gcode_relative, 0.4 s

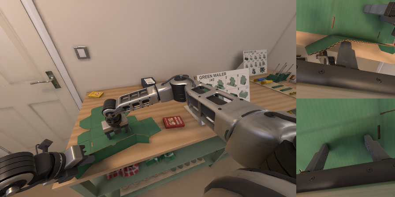R 481 -55 16, 15 0 -99, 0 -100 0, 79. L 379 71 65, 28 -48 -83, 0 -87 49, 0. Base. Head -29 35. Camera 115 -42 484, 72 -39 -58, -48 -88 0

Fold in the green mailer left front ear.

T1 G91 G1 X0.0 Y0.0 Z0.0 A0.0 B0.0 C0.0 S78.8
T2 G91 G1 X-25.4 Y33.5 Z-11.7 A10.2 B7.3 C-3.0 S0.0
